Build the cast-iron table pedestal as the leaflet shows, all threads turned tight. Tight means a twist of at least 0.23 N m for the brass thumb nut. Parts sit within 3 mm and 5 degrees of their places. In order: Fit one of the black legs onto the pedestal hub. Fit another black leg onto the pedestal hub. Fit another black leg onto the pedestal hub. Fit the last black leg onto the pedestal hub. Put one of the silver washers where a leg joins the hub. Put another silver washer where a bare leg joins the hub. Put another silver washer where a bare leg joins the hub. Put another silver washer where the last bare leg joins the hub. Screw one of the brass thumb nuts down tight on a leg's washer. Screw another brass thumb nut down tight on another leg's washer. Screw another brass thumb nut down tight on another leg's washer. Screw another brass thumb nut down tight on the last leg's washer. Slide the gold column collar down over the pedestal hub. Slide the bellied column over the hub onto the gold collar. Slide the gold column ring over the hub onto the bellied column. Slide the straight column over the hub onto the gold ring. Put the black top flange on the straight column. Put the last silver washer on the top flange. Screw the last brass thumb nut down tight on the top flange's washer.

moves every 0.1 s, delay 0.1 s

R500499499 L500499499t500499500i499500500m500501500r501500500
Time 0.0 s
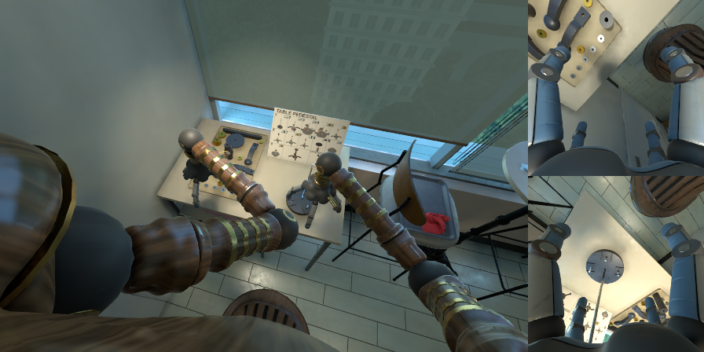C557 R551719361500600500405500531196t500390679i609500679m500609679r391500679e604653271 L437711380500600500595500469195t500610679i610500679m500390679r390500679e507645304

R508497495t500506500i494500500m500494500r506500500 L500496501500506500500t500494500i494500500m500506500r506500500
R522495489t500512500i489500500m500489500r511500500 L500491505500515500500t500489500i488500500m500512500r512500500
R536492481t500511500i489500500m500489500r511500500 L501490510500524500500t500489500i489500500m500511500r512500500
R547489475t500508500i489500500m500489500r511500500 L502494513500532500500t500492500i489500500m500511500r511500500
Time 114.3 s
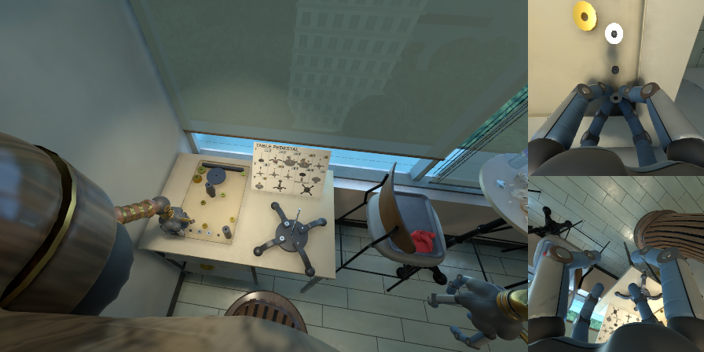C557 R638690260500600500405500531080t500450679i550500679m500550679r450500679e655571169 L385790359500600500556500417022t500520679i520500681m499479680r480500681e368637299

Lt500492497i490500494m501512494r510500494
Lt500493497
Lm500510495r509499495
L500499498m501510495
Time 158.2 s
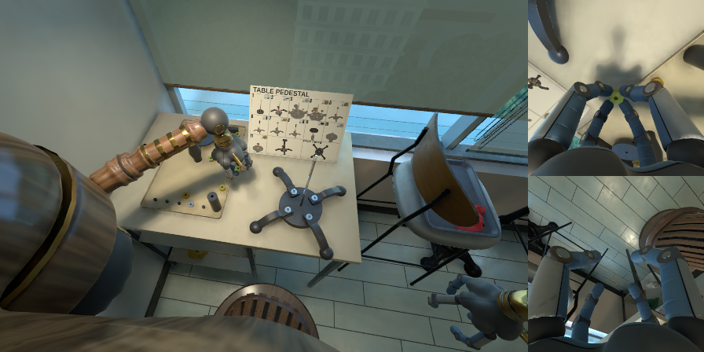C557 R637690259500600500405500531080t500450679i550500679m500550679r450500679e654571169 L474685383514599509479512403023t500522679i522500679m499479678r479500679e376630322

L549482461500505499500e528507520
L544482456500505499500e529508517
L539482451500505499500e527506515
L532485447500504500500e520492522
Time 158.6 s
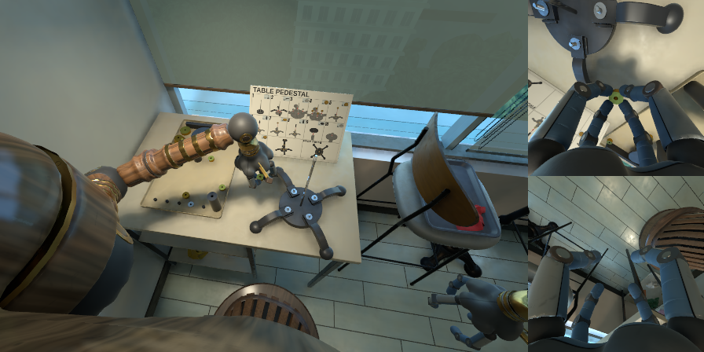C557 R637690259500600500405500531080t500450679i550500679m500550679r450500679e654571169 L496677367515599509472513405023t500522679i522500679m500479678r479500679e389632332

L526489444500504500500e518489523
L524497454499503499500e519487524
L528509472499502499500e525493521
L528516490499502500500e527502513
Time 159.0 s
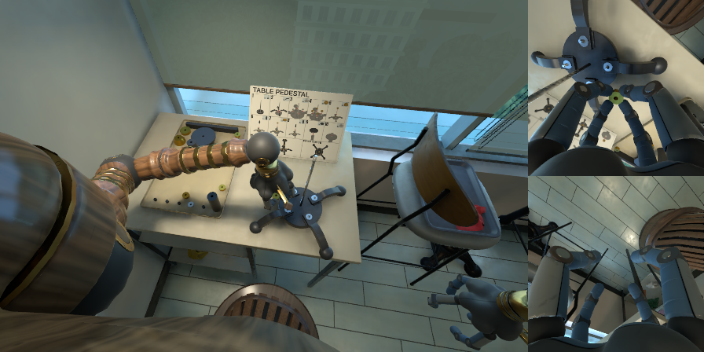C557 R637690259500600500405500531080t500450679i550500679m500550679r450500679e654571169 L510672344515598509467513406024t500522679i522500679m500479678r479500679e398629342

L523517501e521507505
L514512504e512505502
hold
L499500500
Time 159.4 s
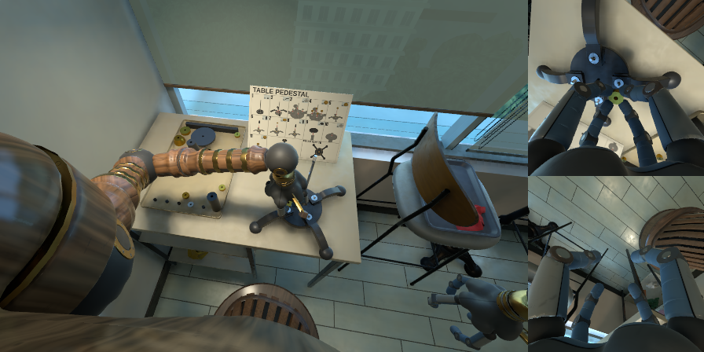C557 R637690259500600500405500531080t500450679i550500679m500550679r450500679e654571169 L520679342515599507466512407024t500522679i522500679m500479678r479500679e407630345

L498499500
hold
hold
L499507500500500499500
